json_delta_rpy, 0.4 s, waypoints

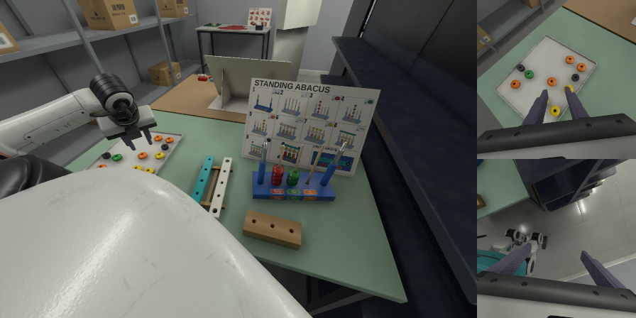R 250 -340 287, 0 0 -100, 0 -100 0, 128. L 213 635 111, 10 49 -87, 98 -19 0, 44. Base. Head 46 44. Camera 127 59 492, 50 52 -69, 72 -70 0

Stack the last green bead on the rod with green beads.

{"right": {"position": {"x": 0.2, "y": -0.1, "z": -0.1}}, "left": {"position": {"x": -85.1, "y": 124.6, "z": -55.0}, "rotation": {"roll": 0.2, "pitch": 0.0, "yaw": 6.3}}, "base": {"forward": -0.2, "left": 0.0, "turn_left": 0.0}}
